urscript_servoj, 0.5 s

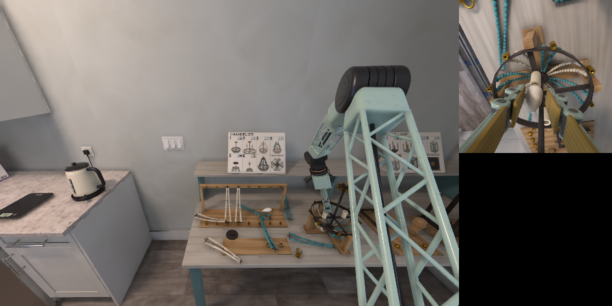R joints 19 47 95 -33 43 118, 771 -387 200, -13 -36 -93, 94 -35 0, 42. Torso joints 166. Base. Camera 72 209 881, 91 -1 -42, -1 -100 0
servoj([0.3282, 0.8183, 1.6643, -0.5846, 0.7573, 2.0518])
rq_move(194)
set_torso([0.166])
set_base([0.000, 0.000, 0.0000])

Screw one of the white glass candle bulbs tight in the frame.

servoj([0.3873, 0.7213, 1.9184, -0.9073, 0.3113, 1.5509])
